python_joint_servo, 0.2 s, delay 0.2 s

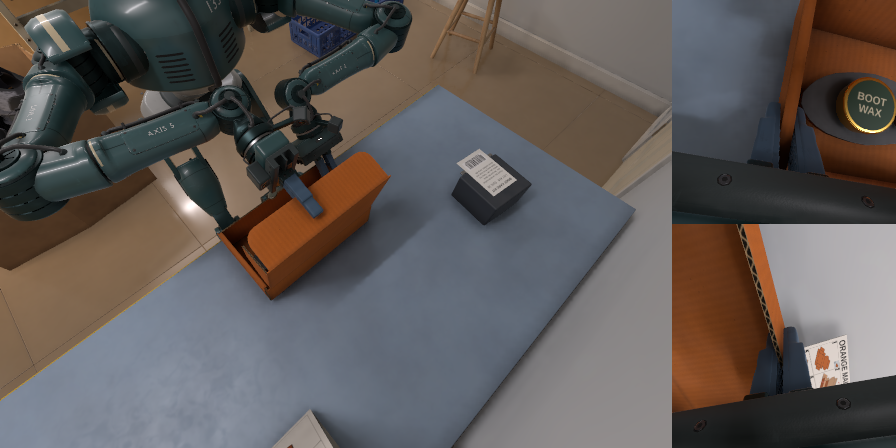R joints 99 30 -94 112 27 -81 -1, 583 -69 1021, 94 2 -34, 34 0 94, 2. L joints 80 33 -92 124 44 -90 92, 450 84 830, 57 1 -82, 1 -100 0, 9. Torso joints 283. Base. Camera 815 -220 1476, -37 31 -88, 66 75 -1
right.servo_j([1.734, 0.521, -1.643, 1.958, 0.476, -1.407, -0.010])
right.gripper.move(0.002)
left.servo_j([1.402, 0.581, -1.603, 2.163, 0.776, -1.570, 1.606])
left.gripper.move(0.009)
torso.move(0.283)
base.move(0.000, 0.000, 0.000)

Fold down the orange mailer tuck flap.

right.servo_j([1.615, 0.498, -1.822, 1.943, -0.124, -1.442, 0.235])
right.gripper.move(0.000)
left.servo_j([1.403, 0.580, -1.603, 2.165, 0.775, -1.569, 1.605])
left.gripper.move(0.000)
